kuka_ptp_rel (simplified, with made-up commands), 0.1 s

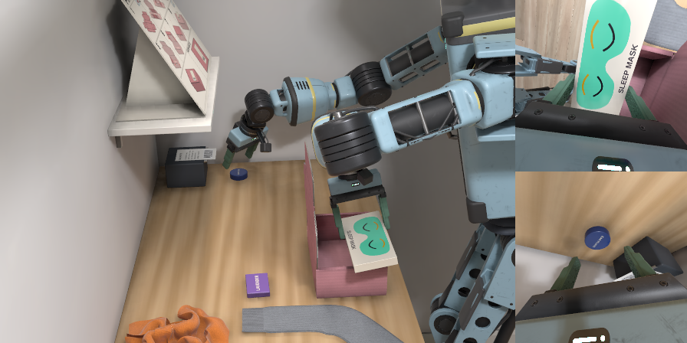R joints 62 11 -44 50 15 -74 60, 658 -240 840, 39 -26 -88, 54 84 0, 80. L joints 96 40 -114 126 83 -82 9, 270 201 898, -23 19 -95, 96 23 -18, 89. Torso joints 503. Base. Camera 189 1580 1716, 20 -88 -44, -98 -20 -5

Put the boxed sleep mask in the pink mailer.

R: PTP_REL {A1 -0.05, A2 -0.06, A3 -0.03, A4 -0.10, A5 -0.03, A6 0.04, A7 0.03}
L: PTP_REL {A1 0.17, A2 -3.10, A3 -0.33, A4 -1.94, A5 -1.78, A6 0.48, A7 1.57}
L: GRIP(86.7)
